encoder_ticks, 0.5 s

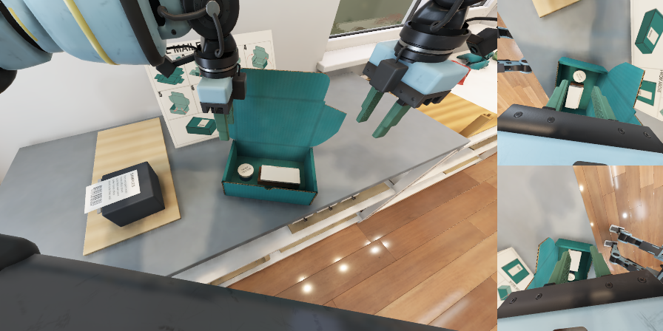R joints 151 36 -106 97 -66 90 -58, 515 -182 234, 1 -1 -100, -91 -42 -1, 37. L joints 139 28 -95 97 -74 91 -20, 508 106 195, 1 -1 -100, 100 3 1, 45. Torso joints 358. Base. Head 9 52. Camera 206 12 452, 61 9 -78, 15 -99 0
3771,2456,839,3147,1296,3073,1391,37,3629,2368,968,3147,1211,3085,1815,45,358,0,0,2048,2146,2636

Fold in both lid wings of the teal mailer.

3736,2280,823,2888,1309,3106,1531,30,3651,2304,972,2914,1208,3183,1655,32,359,0,0,2048,2147,2635
